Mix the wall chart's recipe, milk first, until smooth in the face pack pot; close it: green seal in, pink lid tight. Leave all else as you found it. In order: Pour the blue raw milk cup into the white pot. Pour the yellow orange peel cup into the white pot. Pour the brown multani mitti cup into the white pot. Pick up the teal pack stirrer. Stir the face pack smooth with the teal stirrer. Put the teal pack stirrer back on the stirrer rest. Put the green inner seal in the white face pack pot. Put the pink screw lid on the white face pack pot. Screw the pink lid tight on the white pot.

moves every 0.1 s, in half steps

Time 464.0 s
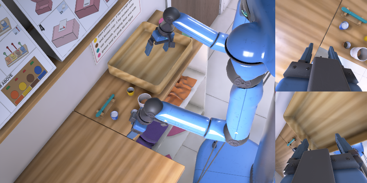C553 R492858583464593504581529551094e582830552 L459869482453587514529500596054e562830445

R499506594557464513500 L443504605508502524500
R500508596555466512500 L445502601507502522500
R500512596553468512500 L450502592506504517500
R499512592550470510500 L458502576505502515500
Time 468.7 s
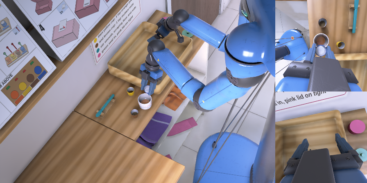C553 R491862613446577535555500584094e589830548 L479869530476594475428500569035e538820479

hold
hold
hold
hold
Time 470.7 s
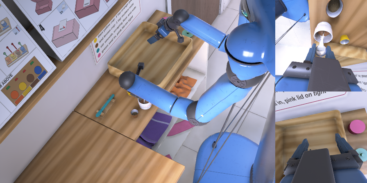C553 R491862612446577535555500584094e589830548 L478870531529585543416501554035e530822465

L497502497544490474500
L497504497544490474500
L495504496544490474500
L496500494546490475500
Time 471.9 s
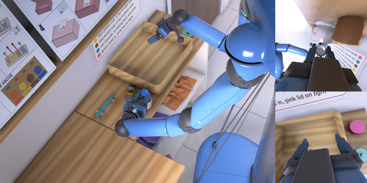C553 R491862612446577535555500584094e589830548 L476870529539521590408500540035e522820457

hold
hold
L502500501490502505500
L503502503475506510500
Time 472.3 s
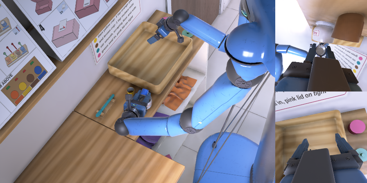C553 R491862612446577535555500584094e589830548 L477870529539528588409500541035e523821457

L504504506456510520500
L506502507442514529500
L508500507435516535500
L506496507435516537500
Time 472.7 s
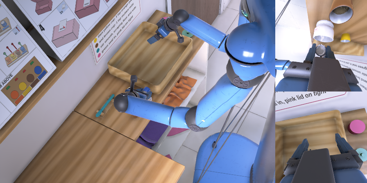C553 R491862612446577535555500584094e589830548 L478870530536570562413500550035e529823459

L505496504436516540500
L505496504437516542500
L506496502436514544500
L504494500438514545500
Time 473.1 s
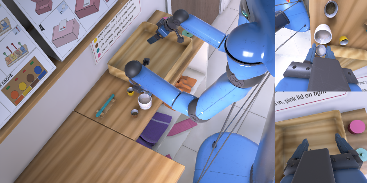C553 R491862612446577535555500584094e589830548 L479869531513598518420500560035e532822468

L503496499440516546500
L500498496443518549500
L490492492454526547500
L475482486467538543500
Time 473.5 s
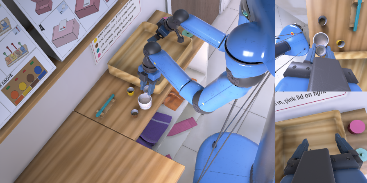C553 R491862613446577535555500584094e589830548 L478868530477596481432498573035e537821477

L447482476480552535500
R499498497 L424488465490564526500
L407500456493570523500
L402512454495572524500
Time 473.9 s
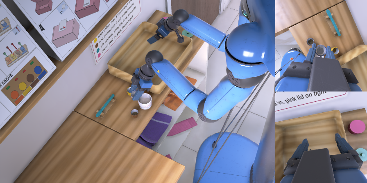C553 R491862612446577535555500584094e589830548 L461866522451587491475495597035e541825469

L404528455495570524500
L409542459496566522500
L422554464497558520500
L437560470498548516500
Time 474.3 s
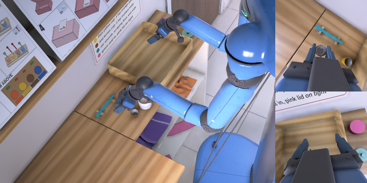C553 R491862612446577535555500584094e589830548 L442876514440578514522499598035e543827459

L457554477498530510500
L477542487500512504500
L491528495
L497516497
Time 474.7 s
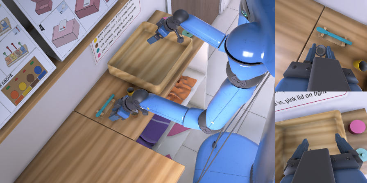C553 R491862612446577535555500584094e589830548 L437884511439576520531500595035e541827458

hold
hold
hold
hold
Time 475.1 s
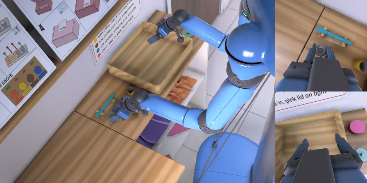C553 R491862612446577535555500584094e589830548 L437884511439576520531500595035e541827458

L500502500500500500519
hold
hold
hold
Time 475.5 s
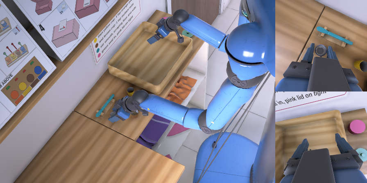C553 R491862612446577535555500584094e589830548 L437885511439576520531500595052e541827458

L500500500
hold
L502496501
L507486498
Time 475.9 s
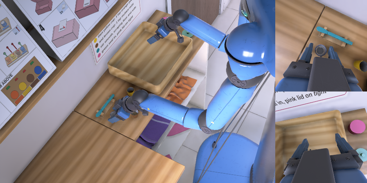C553 R491862612446577535555500584094e589830548 L438884511439576520531500595054e541827458

L513474494
L523454491
L531438492500504500500
L536440507500518500500
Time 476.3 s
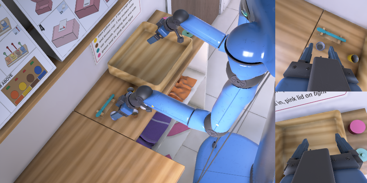C553 R491862612446577535555500584094e589830548 L443873510439576522534500594054e546828455

L538454525500536500500
L537474548500554500500
L538492568498566499500
L537502578500570500500
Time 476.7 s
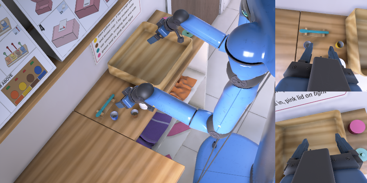C553 R491862612446577535555500584094e589830548 L452869522453577544569501572054e548828454

L539506579501570498500
L535504571500564500500
L531502559502554501500
L524502543503538499500
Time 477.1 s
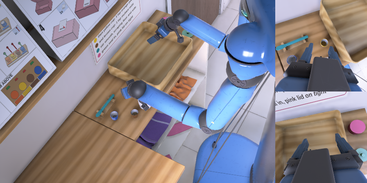C553 R491862612446577535555500584094e589830548 L459870536477576560594500535054e541827458

L515502527501524498500
L508502514
L502498505500504500500
hold
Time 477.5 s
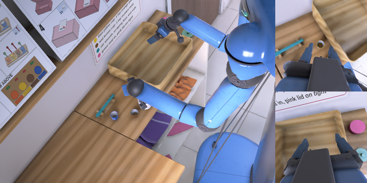C553 R491862612446577535555500584094e589830548 L460870539482576562596500528054e538826460

hold
hold
L499514504
L496530509
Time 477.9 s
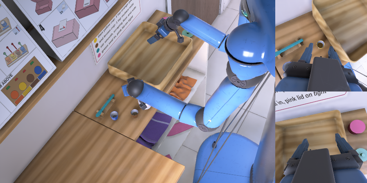C553 R491862612446577535555500584094e589830548 L460872539482577562596500528054e538826460

L495542518
L493548523
L493544525
L494536521
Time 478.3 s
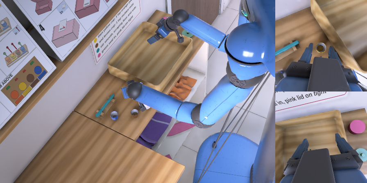C553 R491862612446577535555500584094e589830548 L458882544482576562596500528054e535824463

L496522516
L498512510
hold
hold
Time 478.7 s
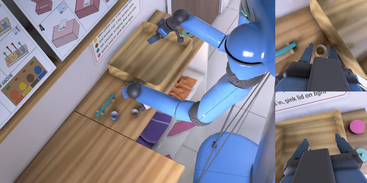C553 R491862612446577535555500584094e589830548 L458884546482576562596500528054e533823465

L500500500
hold
hold
hold
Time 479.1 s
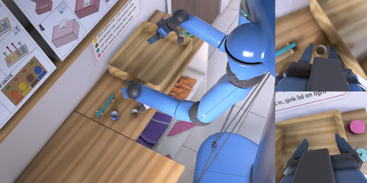C553 R491862612446577535555500584094e589830548 L458885546482576562596500528054e533823465

hold
L500500500500500500479
hold
hold
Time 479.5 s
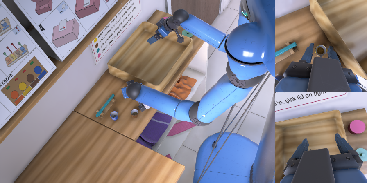C553 R491862612446577535555500584094e589830548 L458885546482576562596500528043e533823465

hold
L501498498
L501498498500500500496
L500498500500500500496
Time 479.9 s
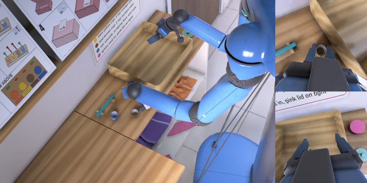C553 R491862612446577535555500584094e589830548 L458884546482577562596500528036e533823465

L500490500
L503478499
L507464492494510504500
L512452485486524508500
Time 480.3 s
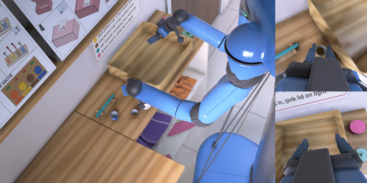C553 R491862612446577535555500584094e589830548 L459878545484578560597503522036e534824464

L514452480481536510500
L515458478479542511500
L515466478477544510500
L514472475477546510500
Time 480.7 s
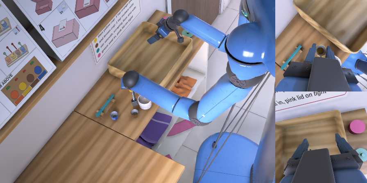C553 R491862612446577535555500584094e589830548 L462871541493585552599511495036e532823465

L516478476476546512500
L516482474476546512500
L514484475476546512500
L514488475476544512500
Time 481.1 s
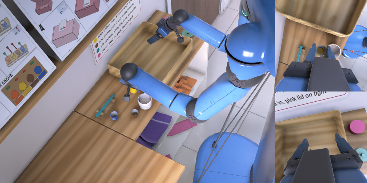C553 R491862612446577535555500584094e589830548 L465866534501594535588516455036e530822467

L514492475476544512500
L512496475476544512500
L509498476478544513500
L509500478478544513500
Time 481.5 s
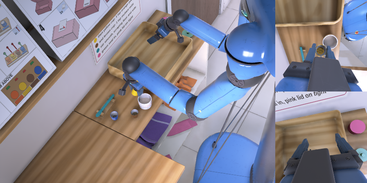C553 R491862612446577535555500584094e589830548 L468865530501598520569514429036e530821470

L509504478476544512500
L508508479476544512500
L506512483479540511500
L505514487484534509500
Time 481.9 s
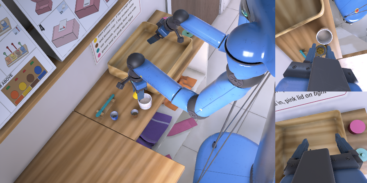C553 R491862612446577535555500584094e589830548 L469867525495600503541505409036e531821471

L501510492489524507500
L500508496492514505500
L501504498495506502500
hold
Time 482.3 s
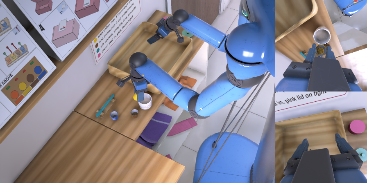C553 R491862612446577535555500584094e589830548 L469869524492600497529500404036e532821472

hold
hold
hold
L499500502498504510500
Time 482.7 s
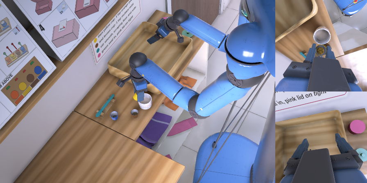C553 R491862612446577535555500584094e589830548 L469869524491600497529500404036e532821472

L500500504496510522500
L502502505492516533500
L502502507490518543500
L503502508492520548500
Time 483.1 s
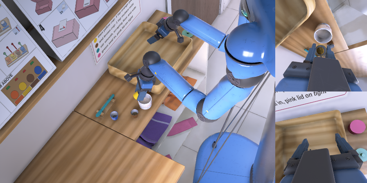C553 R491862612446577535555500584094e589830548 L469869526464593494517500401036e540824469

L504502506494520549500
L505502504496520550500
L506504502496522550500
L506504502499522549500
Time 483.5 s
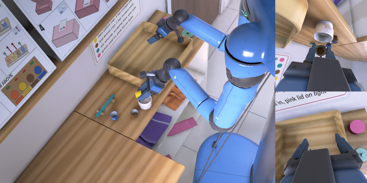C553 R491862612446577535555500584094e589830548 L471870526432573499501500400036e551828460

L506502502503520548500
L506500502505520549500
L506500502505522549500
L506498502507522550500
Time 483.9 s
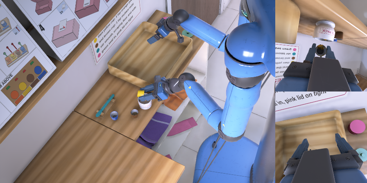C553 R491862612446577535555500584094e589830548 L472870527411543514485500401036e558830450

L506496500509520548500
L506494500510520547500
L506492500512520547500
L506482500513520545500
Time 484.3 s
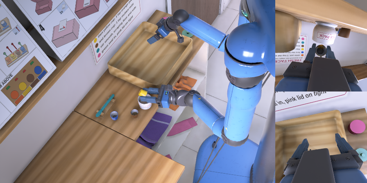C553 R491862612446577535555500584094e589830548 L473869527405508530470500405036e561830445

L507474498514520542500
L506474500512516530500
L504478500509510521500
L502486501
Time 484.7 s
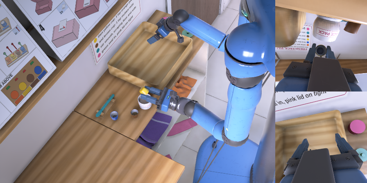C553 R491862612446577535555500584094e589830548 L474864527409487539460500408036e561830445

L500494500
hold
hold
hold
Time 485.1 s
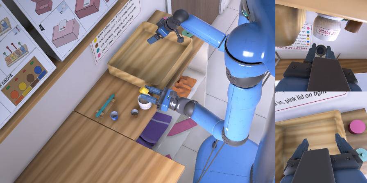C553 R491862612446577535555500584094e589830548 L474864527409487539461500408036e561830445

hold
hold
hold
hold
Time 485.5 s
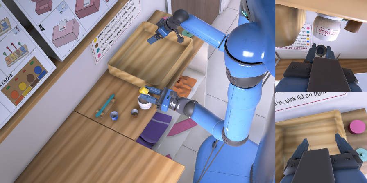C553 R491862612446577535555500584094e589830548 L474864527409487539461500408036e561830445

hold
hold
hold
hold
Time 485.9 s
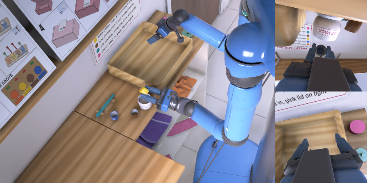C553 R491862612446577535555500584094e589830548 L474864527409487539461500408036e561830445

hold
L498512499497496490500
L496524500491490479500
L496524500487484467500
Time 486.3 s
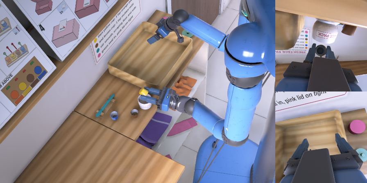C553 R491862612446577535555500584094e589830548 L474866527407495536464500407036e561830445

L494518500486482458500
L493516502487480455500
L493510502489478451500
L494506500488478448500
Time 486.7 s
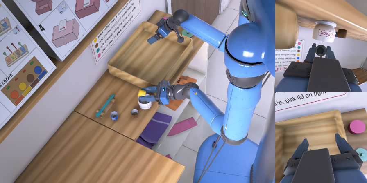C553 R491862612446577535555500584094e589830548 L472870527408533518481501402036e560830446

L494504498490476443500
L493504497493472435500
L494502498495472430500
L494498498499472429500
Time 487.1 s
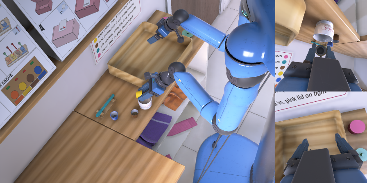C553 R491862612446577535555500584094e589830548 L471870526428569501499501400036e554829457

L493496495504472429500
L493494491505470429500
L495494490510468433500
L497492490515466437500
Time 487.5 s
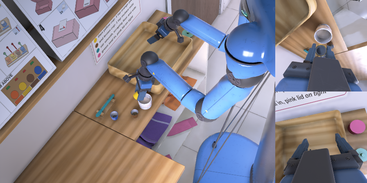C553 R491862612446577535555500584094e589830548 L469869525478598496524501403036e539824469

L498486499524458449500
L495480513529446468500
L493484523531440480500
L489488530532438482500
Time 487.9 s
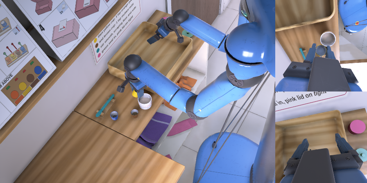C553 R491862612446577535555500584094e589830548 L468866528500599515562512422036e530821471

L488496532532438482500
L485504533532438482500
L483512534532438482500
L480516535534436483500
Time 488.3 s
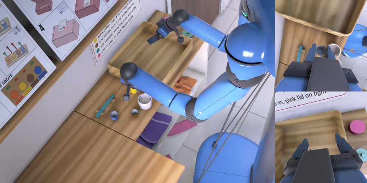C553 R491862612446577535555500584094e589830548 L464867536500592539592515464036e529821468

L480522535534436485500
L481532533532438484500
L479542533532440484500
L480554531532442484500
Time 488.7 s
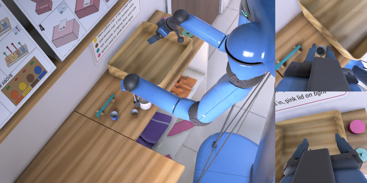C553 R491862612446577535555500584094e589830548 L460875543488581558599506512036e532823465

L485556522523456490500
L491548512510476495500
L496532505503492499500
L499518504
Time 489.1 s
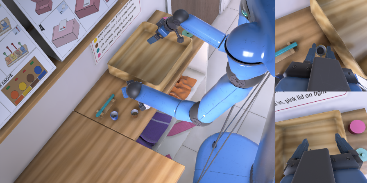C553 R491862612446577535555500584094e589830548 L458884546482577562596500528036e533823465

hold
hold
hold
hold
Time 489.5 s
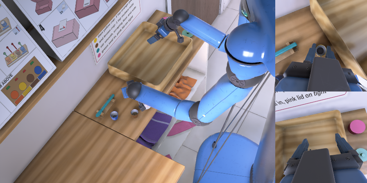C553 R491862612446577535555500584094e589830548 L458884546482577562596500528036e533823465

L501500498500500500518
hold
L500500500
hold
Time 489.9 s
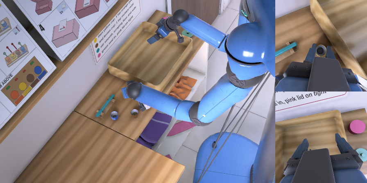C553 R491862612446577535555500584094e589830548 L458885546482577562596500528041e533823465

hold
hold
L501498498
L502486494
